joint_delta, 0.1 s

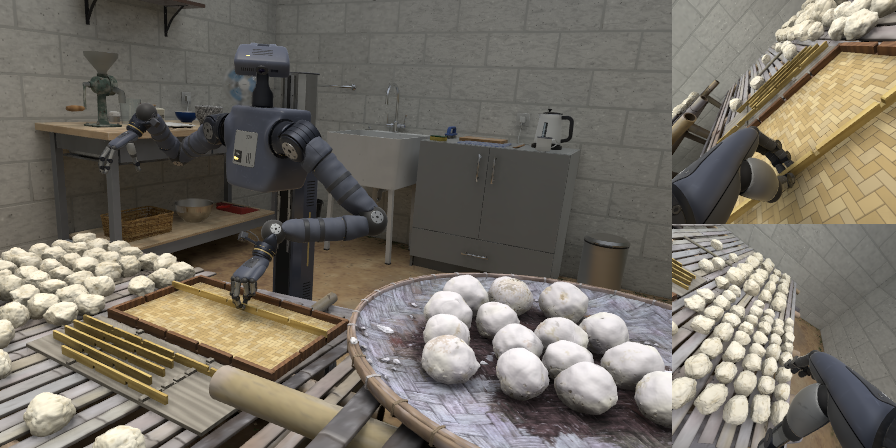R joints -8 65 33 139 68 -94 32, 382 -364 321, 0 0 -100, 100 0 0, 96, tips 15 -12 123, 21 106 124, 4 106 125, -13 107 122, -28 104 102. L joints -33 40 -4 130 -2 -59 48, 350 322 38, 8 6 -99, -97 -21 -9, 1, tips 16 -38 124, 24 -55 125, 7 -54 125, -10 -43 56, -21 -40 54. Torso joints 472. Base. Camera 1132 1427 623, -70 -67 -25, -71 71 6

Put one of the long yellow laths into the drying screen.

Rt500500500 L501494495488493511500499t501487495i499506498m500506497r500500500l501500500 B500500500
